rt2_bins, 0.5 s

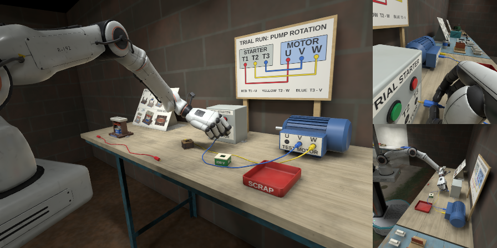R 820 -211 828, 42 -36 -83, -41 -89 18, 0, tips 24 52 154, 26 81 157, 9 64 89, -14 61 80, -31 59 72. Base. Camera -79 -462 1111, 88 42 -22, 42 -90 -8

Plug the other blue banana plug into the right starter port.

0 131 127 127 128 128 126 255 128 128 128 128 128 128 128 128 128 128 128 128 128 128 128 128 128 128
